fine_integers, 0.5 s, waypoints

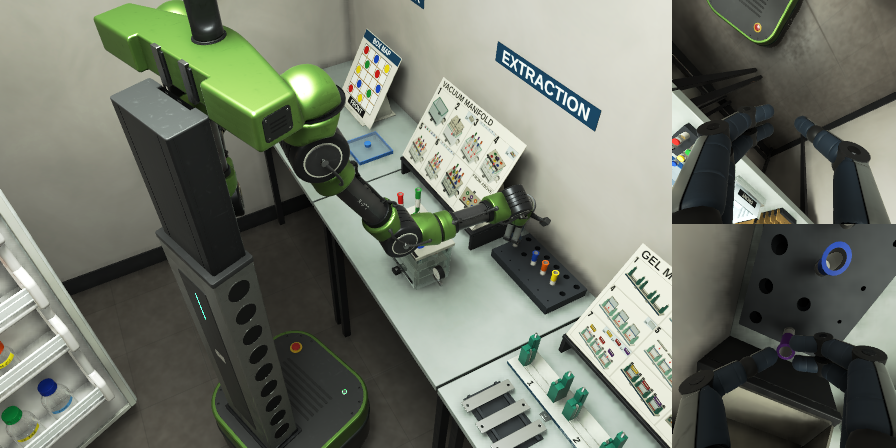R 662 -406 873, 12 2 -99, -98 -18 -12, 12, tips 0 -15 129, 12 14 130, -12 15 130. L 203 481 946, 7 -12 -99, -50 86 -14, 22, tips 0 20 146, 12 -19 146, -12 -18 146. Base. Camera -482 -950 2148, 45 54 -71, 72 -69 -7
66179,-40614,87253,-23430,19479,-1148,1243,0,-1504,12916,1151,1387,13033,-1152,1509,13009,20252,48145,94611,-8065,29921,-2048,2219,0,2044,14575,1151,-1923,14617,-1152,-1848,14642,0,0,0

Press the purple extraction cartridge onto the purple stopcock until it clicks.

66181,-40642,87393,-23429,19479,-1149,400,0,-1057,12719,1151,912,12902,-1152,1148,12908,20234,48146,94615,-8065,29920,-2047,2228,0,2037,14579,1152,-1934,14612,-1152,-1890,14600,3,4,1
